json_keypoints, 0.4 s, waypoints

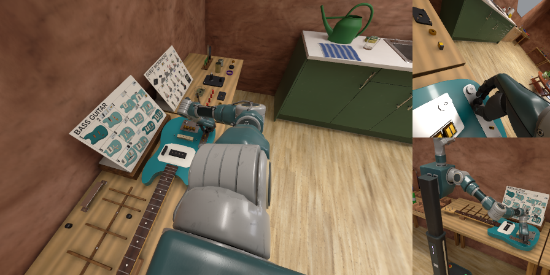R 223 -635 79, 0 1 -100, -87 -49 -1, 17, tips 15 31 124, 24 62 125, 7 63 125, -10 40 66, -21 40 59. Base. Head -74 53. Camera 71 -79 769, 16 -58 -80, -96 -27 0
{"arm": {"points": [222.5, -636.4, 198.5, 238.9, -626.4, 78.7, 206.8, -644.3, 78.4], "thumb": [15.1, 30.6, 124.4], "index": [23.6, 62.2, 125.4], "middle": [6.8, 62.6, 124.9], "ring": [-10.0, 40.0, 66.2], "little": [-21.5, 39.5, 59.4]}, "base": [0.0, 0.0, 0.000], "head": [-1.299, 0.921]}

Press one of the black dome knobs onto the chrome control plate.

{"arm": {"points": [222.2, -636.6, 196.4, 237.8, -627.5, 76.5, 207.1, -644.5, 76.4], "thumb": [15.1, 29.2, 124.2], "index": [23.6, 58.4, 125.3], "middle": [6.3, 59.9, 124.8], "ring": [-10.1, 39.9, 65.8], "little": [-20.9, 39.6, 58.9]}, "base": [-0.1, -0.2, -0.001], "head": [-1.292, 0.921]}
